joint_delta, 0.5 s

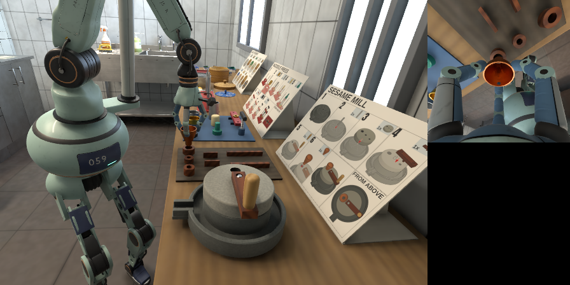R joints -40 12 131 -12 30 161, 251 225 101, 0 0 -100, -36 -93 0, 49, tips 0 -32 146, 28 16 146, -28 17 146. Torso joints 248. Base. Camera 807 -280 421, -59 68 -44, 74 67 5

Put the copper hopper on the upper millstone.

R571427374552690371485t500510497i488494496m512492495 B500500500
